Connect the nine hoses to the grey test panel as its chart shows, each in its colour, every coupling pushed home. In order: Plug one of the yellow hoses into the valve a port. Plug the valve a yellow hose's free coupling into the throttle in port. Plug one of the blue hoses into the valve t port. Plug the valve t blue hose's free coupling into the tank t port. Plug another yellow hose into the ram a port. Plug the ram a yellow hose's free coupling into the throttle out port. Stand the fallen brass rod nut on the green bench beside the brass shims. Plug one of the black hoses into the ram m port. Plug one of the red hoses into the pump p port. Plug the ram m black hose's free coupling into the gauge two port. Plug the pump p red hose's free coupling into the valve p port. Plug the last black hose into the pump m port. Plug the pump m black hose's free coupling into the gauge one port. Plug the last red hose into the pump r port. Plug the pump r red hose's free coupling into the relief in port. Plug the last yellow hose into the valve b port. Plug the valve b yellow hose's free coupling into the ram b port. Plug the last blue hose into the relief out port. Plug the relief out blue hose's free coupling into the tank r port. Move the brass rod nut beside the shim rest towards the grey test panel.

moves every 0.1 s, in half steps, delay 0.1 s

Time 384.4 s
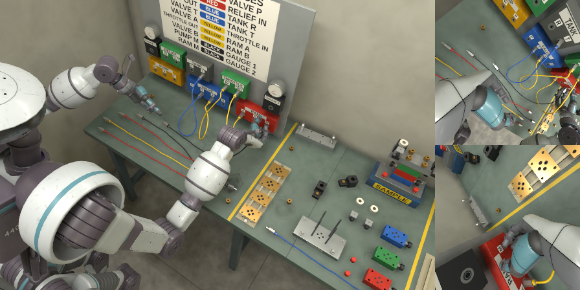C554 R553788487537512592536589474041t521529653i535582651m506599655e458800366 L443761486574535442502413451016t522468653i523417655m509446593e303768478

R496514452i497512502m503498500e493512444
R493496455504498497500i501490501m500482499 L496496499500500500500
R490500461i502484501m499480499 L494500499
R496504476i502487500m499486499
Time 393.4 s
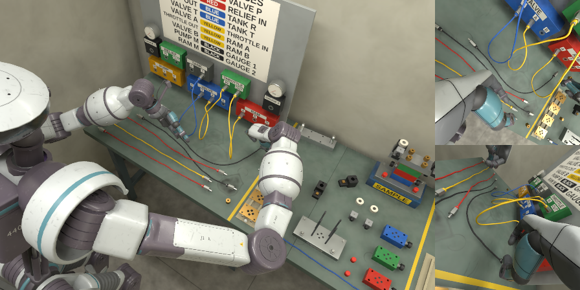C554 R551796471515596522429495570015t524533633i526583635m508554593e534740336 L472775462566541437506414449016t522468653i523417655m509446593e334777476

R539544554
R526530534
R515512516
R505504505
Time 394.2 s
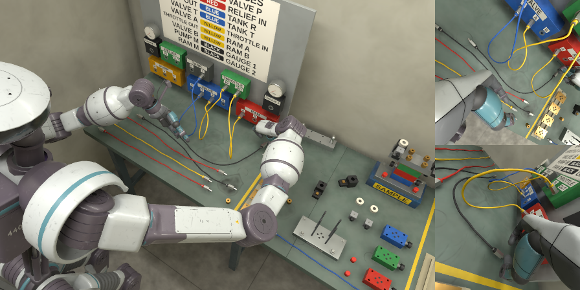C554 R559807483515597521428496569015t524533633i526583635m508554593e531743354 L472775462566541437505414450016t522468653i523417655m509446593e334778476

R505538505
R505532503
R502530500
R500526500
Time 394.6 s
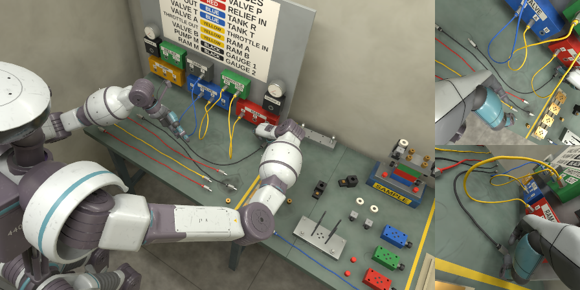C554 R560814484516596521428497570015t524533633i526583635m508554593e529746357 L472775462566541437505414450016t522468653i523417655m509446593e334778476

R498516500
hold
hold
Rt500502500i500499500
R500502500500502500500t500505500i501495500
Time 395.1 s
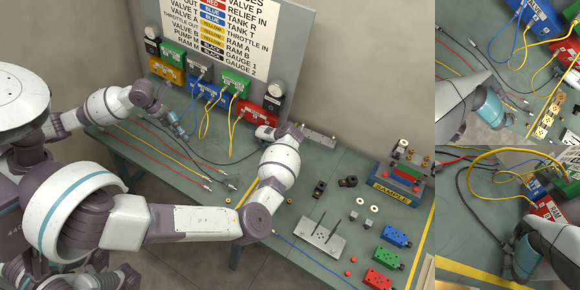C554 R560817484516596521428497570015t524533633i526583635m508554593e528747357 L472775462566541437505414450016t522468653i523417655m509446593e334778476

hold
R500500500500500500500i501496500
Ri500496500
Rt500501500i500496500
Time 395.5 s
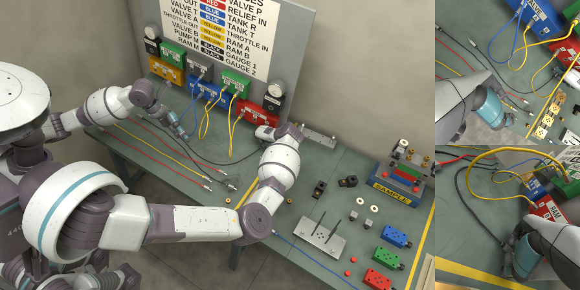C554 R560817484516596521429497570009t524537633i526579635m508554593e528747357 L472775462566541437505414450016t522468653i523417655m509446593e334778476

Rt500502500i500496501
Rt500503500i501496501
Rt500504500i501496500
Rt500501499i500498499m500500499
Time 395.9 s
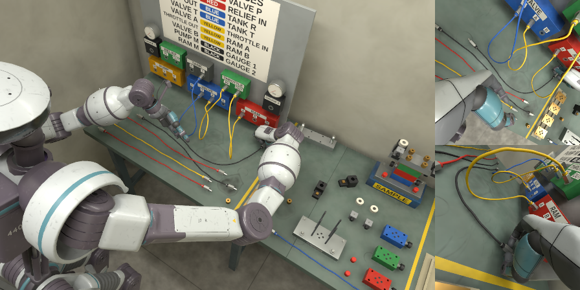C554 R560817484516596521429497570004t524539633i527574636m508554593e528747357 L472775462566541437505414450016t522468653i523417655m509446593e334778476

R502504500t500502498i500498498m500500497
Rt500504498i500496498m500500496
hold
Rm500500497
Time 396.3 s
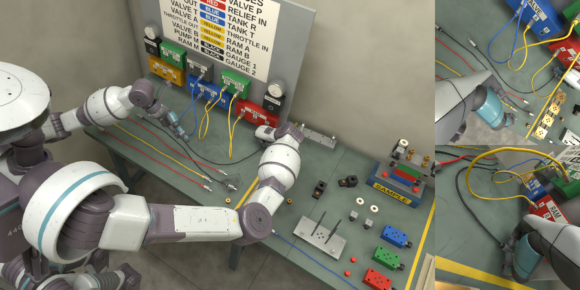C554 R560817484516596521429497570003t524540633i527574635m508554590e528747357 L472775462566541437505414450016t522468653i523417655m509446593e334778476

Rt501503499
hold
hold
R500486500
R500468498
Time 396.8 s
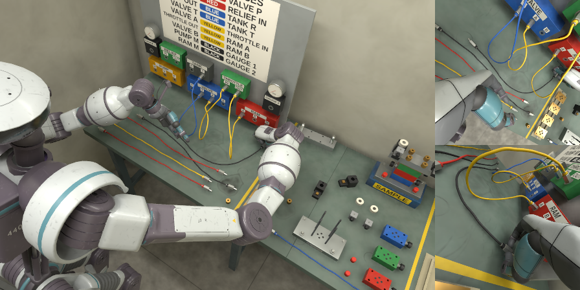C554 R560817484516596521429497570003t524540633i527573635m508554588e528747357 L472775462566541437505414450016t522468653i523417655m509446593e334778476

R497450496m500500499
R492446489t500504499i500496499m500500498e516476475
R476462465502504502500i501496499m500500497e517484441
R458484442504506501500t501505498i501495498m500500496e512496409
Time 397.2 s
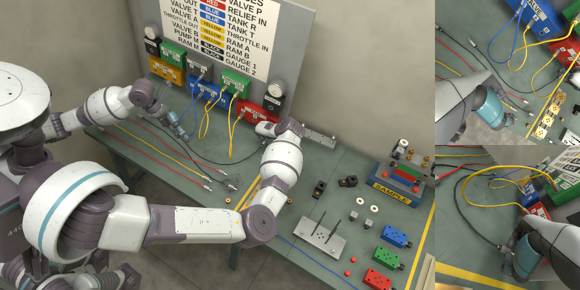C554 R559807483517596521429497570002t524541633i527572635m509554586e531744354 L472775463566541437505414450016t522468653i523417655m509446593e334778476

R450498427505508503500m500500496e506500396
R450498427507508503500t501506498i501495497m500500496e504494396
R450500427507508503500t500507498i501494497m500501497
R446504428505508503500t500508497i501492496
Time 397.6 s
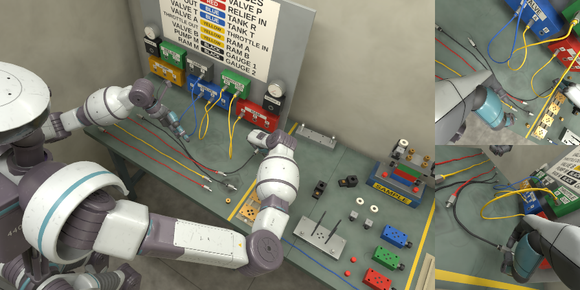C554 R549806467517596524434494574001t525541633i527572635m509554581e533743333 L472775462566541437505414450016t522468653i523417655m509446593e334777476

R448500429505508503500
R448502429505506505500t501509496i502491495
R450502427507506505500t501510496
R450502429507508503500t501509496
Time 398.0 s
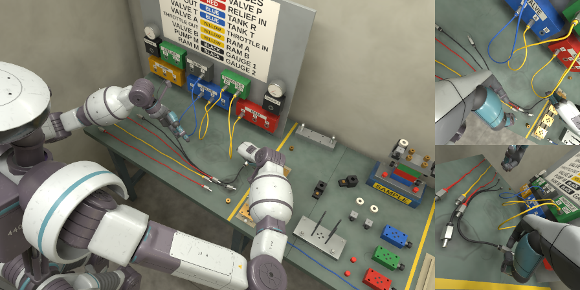C554 R538806452516595526438489578001t524542633i527572635m509555580e533739313 L472775462566541437505414450016t522468653i523417655m509446593e334778476

R446498432507512503500t501508497i501492496m500501499e495448420
R442494439509514505500t501507497e496442426
R440486453511518506500t501505498i501495497
R438484469513522506500t501506498i501494497
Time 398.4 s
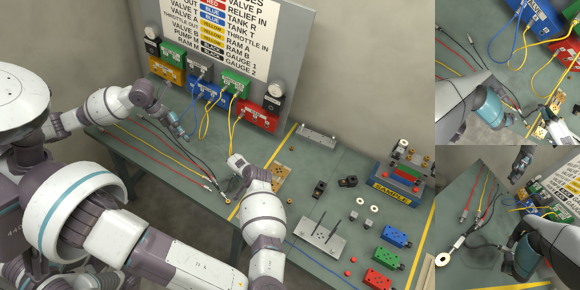C554 R526805438518594530446484583002t524542633i527572636m509556579e532728295 L472775462566541437505414450016t522468653i523417655m509446593e334777476

R446476490515524506500t501505498
R452474506517524507500
R456474515517526507500m500500499
R459474521515526508500t501506498
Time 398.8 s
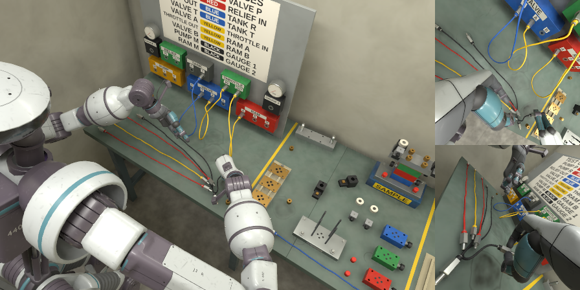C554 R515799437519591537463472588002t524542633i527572636m509556579e529725286 L472775462566541437505414450016t522468653i523417655m509446593e334778476

R463472520515526506500t501507497i501493496
R465472520517526505500t501508497i502492496 L502500498
R463474520517526505500t501509496i502491495 L515508490
R463474520517528505500t501510496i502490495 L529514477
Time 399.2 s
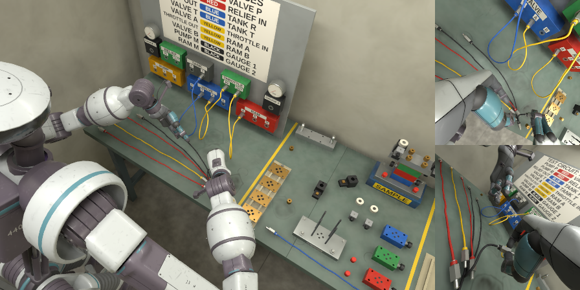C554 R507793441522587543482460590002t524542633i527572636m509556578e519742282 L473775462566541437505414450016t522468653i523417655m509446593e334778476

R463472520517528505500i501489494 L545522464
R465474520515526504500i502489494 L554526457
R470478517512522502500 L547522462e538510486
R478484514511516502500 L530516475500500500500
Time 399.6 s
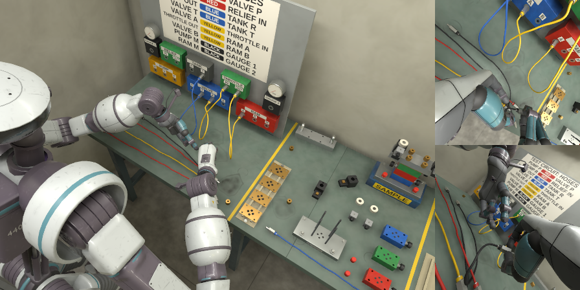C554 R499787445527583548501450587001t524542633i527572636m509556578e500767283 L483780454566541437505414450016t522468653i523417655m509446593e342781472

R487490508506508501500t501509496i501491495 L514508488
R494500503t501505498i501494497
Ri501495497
hold
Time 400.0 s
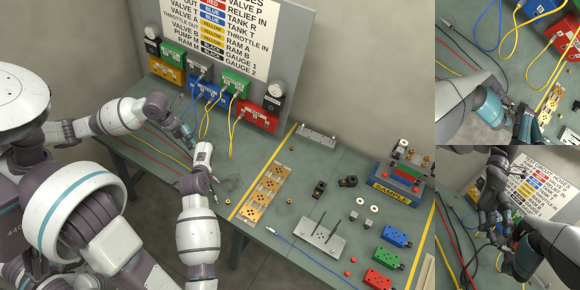C554 R497785447529582549506447585002t525542633i527572636m509556578e491777286 L485781452566541437505414450016t522468653i523417655m509446593e346781471

L500500500500500498500
L502502502499504494500
L504506501500508488500
L507508503499508482500
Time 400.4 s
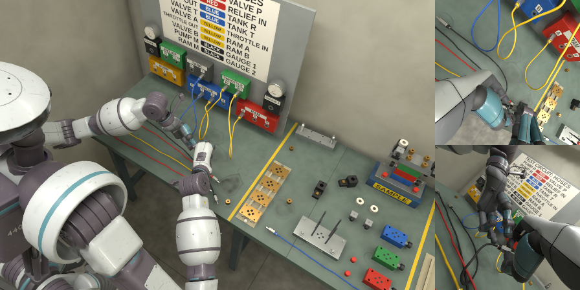C554 R497786447529582549506447585002t525542633i527572636m509556578e491777286 L486781452566539435502414450016t522468653i523417655m509446593e345782471

L507510503499510480500
L507508503499510480500
L507508503499510480500
L507510503499510480500
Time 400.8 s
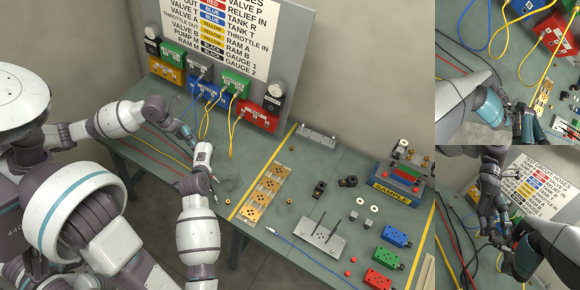C554 R497786447529582549505447585002t525542633i527572636m509556578e491777286 L487783452565529430485414451016t522468653i523417655m509446593e341784468

L509510503500510478500
L508510501500510478500
L510510498499508482500
L514508488498506488500
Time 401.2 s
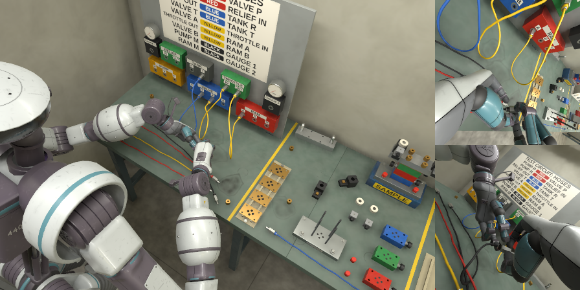C554 R497786447529582549505447585002t525542633i527572636m509556578e491777286 L489785452563519425469418452016t522468653i523417655m509446593e337786465

L519506479499502494500
L516504483
hold
L500500500500500500500
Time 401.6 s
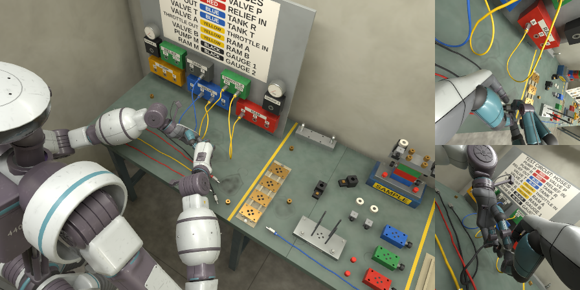C554 R497786447529582549506447585002t525542633i527572636m509556578e491777286 L492786449562517424464419453016t522468653i523417655m509446593e338788462

hold
Lt500498500i500501500
Lt500495500i501504500
Li500505500
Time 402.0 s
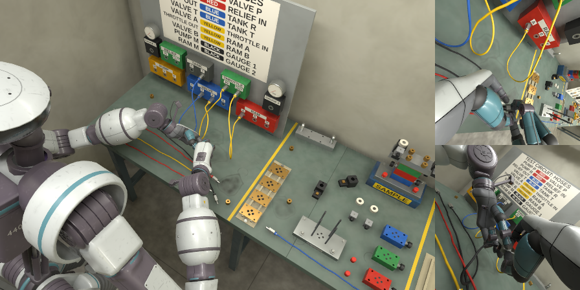C554 R497786447529582549505447585002t525542633i527572636m509556578e491777286 L492786449562516424464419453016t522467653i523417655m509446593e338788462

Lt499495500i500505500
Lt499496500i500505500
Lt500496500i501505500
Lt500496500i500505500
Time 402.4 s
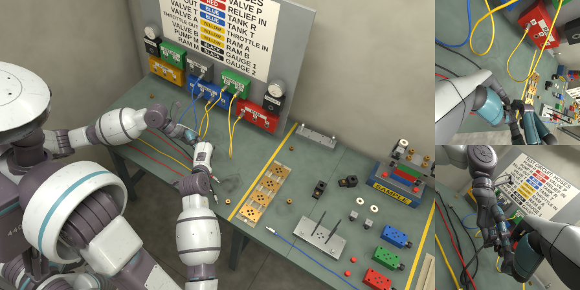C554 R497786447529582549505447585002t525542633i527572636m509556578e491777286 L492786449562517424464419453007t521461653i523423655m509446593e338788462

Lt500495500i500505500
Lt500496499i500504499
Lt501488496i502512496m500500497
Lt502480493i503520492m500501496
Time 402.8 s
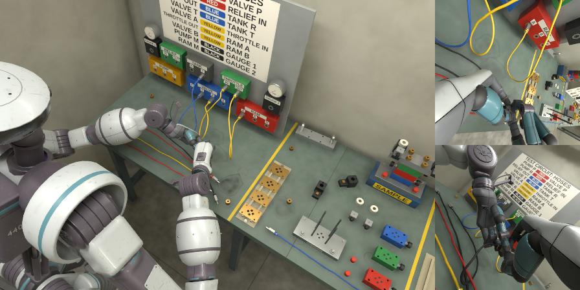C554 R497786447529582549505447585002t525542633i527572636m509556578e491777286 L492786449562517424464419453002t521459654i524426655m509446593e338788462

Lt502478492i504522491
Lt502477492i504523491m500500496
Lm500500496
Lt503477492m500500496
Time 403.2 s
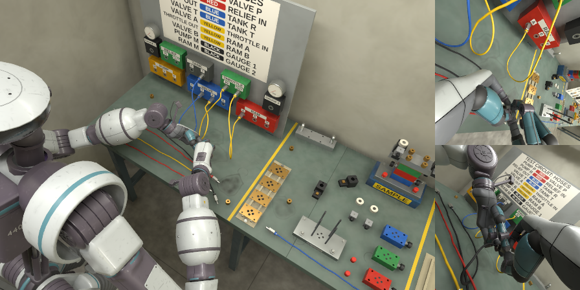C554 R497786447529582549505447585002t525542633i527572636m509556578e491777286 L492786449562517424464419453000t521457653i524427655m509446587e339788462

Lm500500496
hold
Rt500503499i500496498 Lm500500496
Rt500501499i500499499
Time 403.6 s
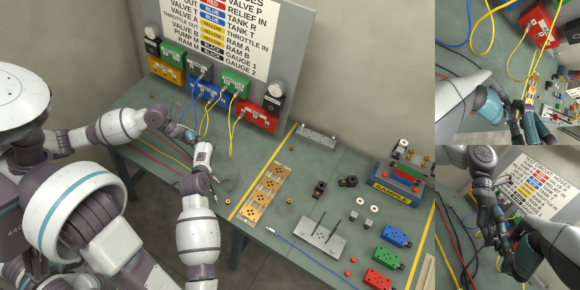C554 R497786447529582549505447585002t525542633i527572636m509556578e491777286 L492786449562517424464419453000t521457653i524427655m509446583e339788462

Rt500499500i500501500 Lm500499497
hold
Rt500499500i500501500
Rt500498500i500501500
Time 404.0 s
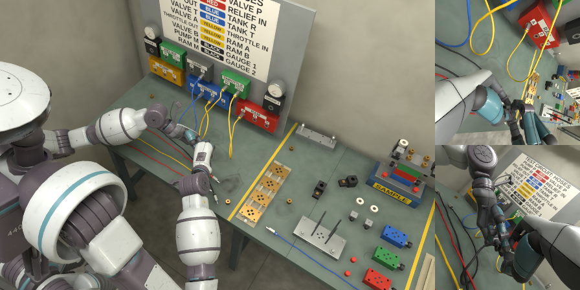C554 R497785447529582549506447585003t525541633i527573635m509556578e491777286 L492786449562517424464419453001t521457653i524427655m509445579e339788462

Rt500496500i500504500
Rt500493500i499509500m500499504
R502498500t500491500i499510500m500498509
R515488494i499508500m500498509
R530476485i499504500m500500509
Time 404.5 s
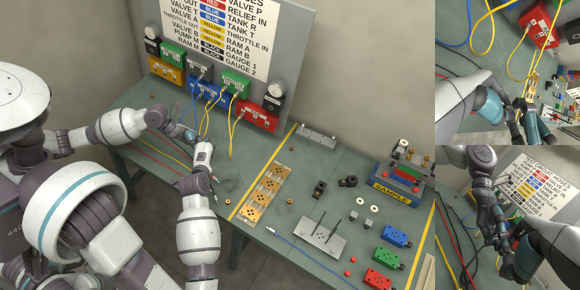C554 R498785447529582549506447585015t525533633i526583636m509554585e491777286 L492786449563516424464419453001t521457653i524427655m509445579e338788462

R543458475m500500506
R550442468
R551430461500504502500m500500502
R550432456499508506500 L500496500
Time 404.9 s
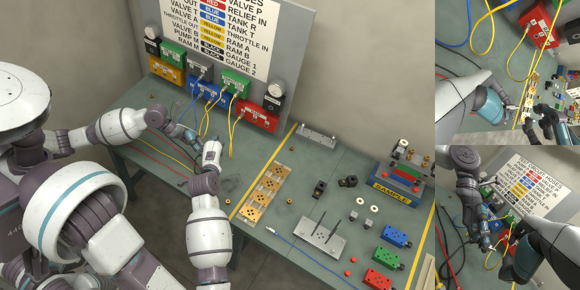C554 R507775441529582549506447585018t525531633i525585636m509554592e499766281 L492786449562516424464419453001t521457653i524427655m509445579e338788462

R545460452498516511500 L498478498500494502500
R543492453496526515500 L498454498501486504500
R537516456497530519500 L499426494501480506500
R534522458497532519500 L499404494501474508500e531490513
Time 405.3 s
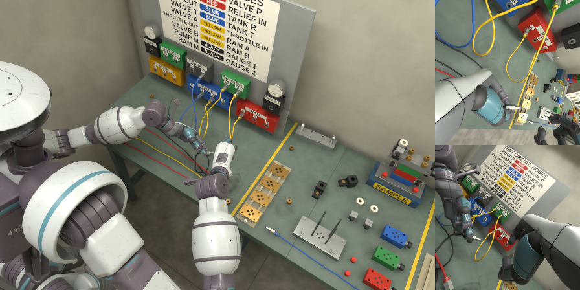C554 R517769431528586544522450584019t525531633i525585636m509554593e502758273 L492779449567518428469418451001t521457653i524427655m509445579e339788462

R534526460497530519500 L501396494501470508500e545486515
R531524465497528517500 L507396495501468508500e561484514
R524520472498522512500 L520404499500466510500
R517512481499516508500 L533418507498466511500
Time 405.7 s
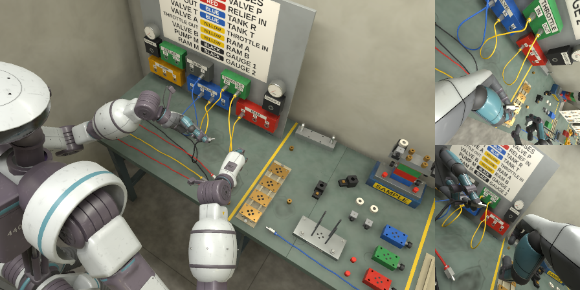C554 R523774422524590537545456577019t525531633i525585636m509554593e493764271 L493757449581523445486418445001t521457653i524427655m509445579e348786465

R511506490499508504500 L553442514498466511500
L568460521498464511500
R500502500 L582478529496464513500e608468493
L591490534496464511500e606464489
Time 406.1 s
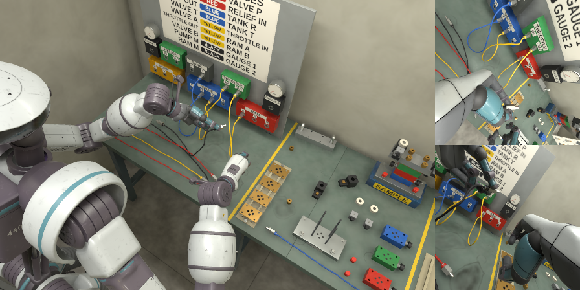C554 R525775421523591535550458575019t525531633i525585636m509554593e490767271 L505746454590528467506416446001t521457653i524427655m509445579e369781465

L595496535496464511500e603462483
L596500533496464511500e601456484
L594506531496464511500e586434508
L590520530496462511500e573424525
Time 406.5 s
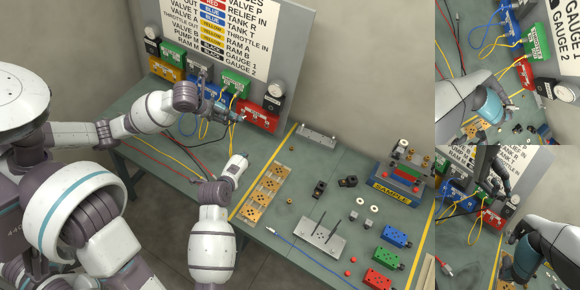C554 R525775421523591535550458575019t525531633i525585636m509554593e490767271 L523745462593534487524415452001t521457653i524427655m509445579e390773463

L575544528496464511500e568462481
L560572521495466509500e563514423
L540592508497472509500t505477492m500499499e541546400
L520600499499478506500e519552406
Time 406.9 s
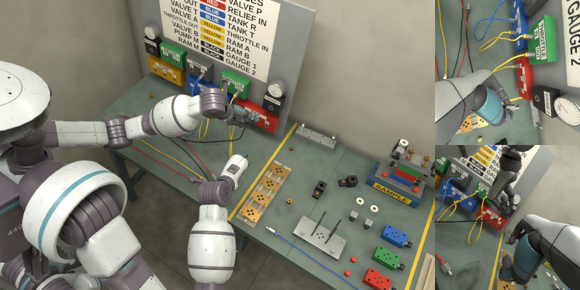C554 R525775421523591535550458575019t525531633i525585636m509554593e490767271 L540757470590541512542416465001t520457653i524427655m509445579e405765458

L508606499499480504500e504550414
L509604505499482504500e501542421
L517594516499486504500e509524440
L525582528499488504500e514508461
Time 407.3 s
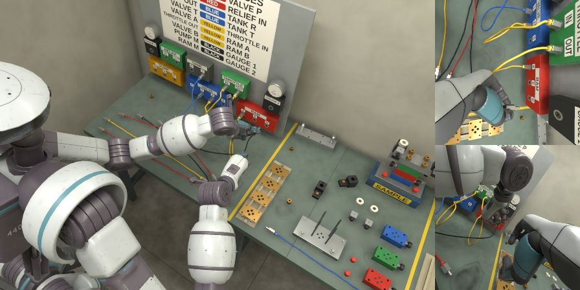C554 R525775421523591535550458575019t525531633i525585636m509554593e490766271 L543778471587545522550418472001t521457653i524427655m509444579e408775440

L533560541500492502500t503477492e520488487
L536542547500496500500e523478504
L532526546500498500500e521472517
L524518535e517476518
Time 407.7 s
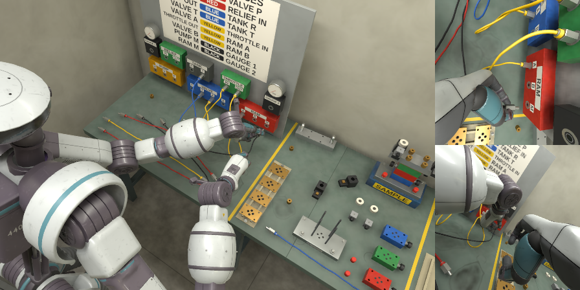C554 R525775420523591535550458575019t525531633i525585636m509554593e490767271 L549789479585546526552418475001t520457653i524427655m509444579e412773437

L513506520e510484511
Le503496504
hold
hold
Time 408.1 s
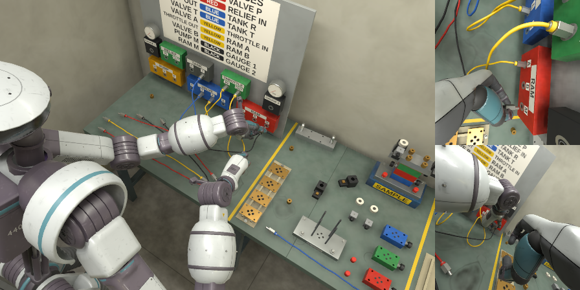C554 R525775421523591535550458575019t525531633i525585636m509554593e490767271 L552791484585546527552418475001t520457653i524427655m509444579e415770439

hold
hold
L502502502498498500500
L505502505496496503500
L506502509496494503500e518488489
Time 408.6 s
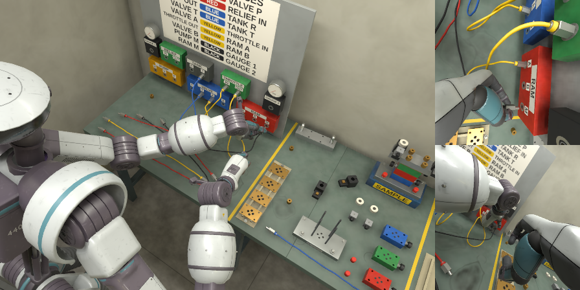C554 R525775421523591535550458575019t525531633i525585636m509554593e490767271 L552791484585546527552418475001t520457653i524427655m509444579e415770439

L506502509496496503500e516490487
L505502507498496502500
L506500509
L508500509
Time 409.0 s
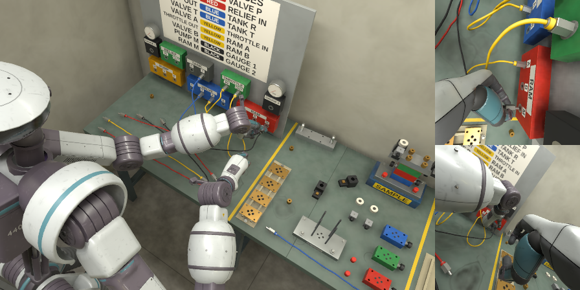C554 R525775420523591535550458575019t525531633i525585636m509554593e490767271 L553792486583548529554419480001t520457653i524427655m509444579e418767437

L506500509
L505500507
L508500509
L508500511
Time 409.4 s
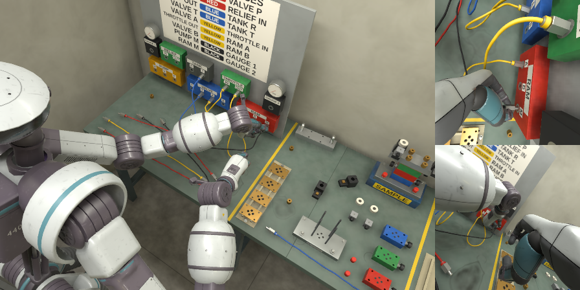C554 R525775420523591535550458575019t525531633i525585636m509554593e490767271 L554792487583548529555419480001t519457653i524427655m509444579e419766438

L508500511
hold
L500500500
hold
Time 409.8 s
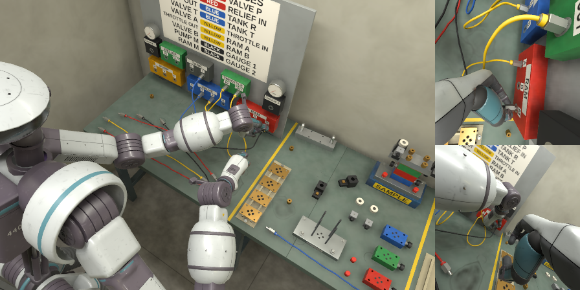C554 R525775420523591535550458575019t525531633i525585636m509554593e490767271 L555792488583549529555419480001t519457653i524427655m509444579e420765438

hold
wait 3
L502500502t505472489i505528488
Lt507458480i508541478m500501501
Lt508453475i509546473
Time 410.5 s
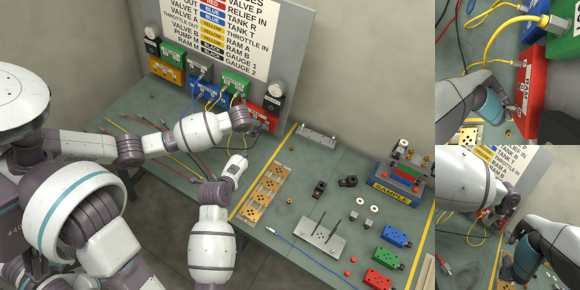C554 R525775420523591535550458575019t525531633i525585636m509554593e490766271 L555792488583548529555419480001t520457653i525427655m509444579e420765438

Li508547472
L505498505t509454475m500500499
L509496509t509454475
L514496512
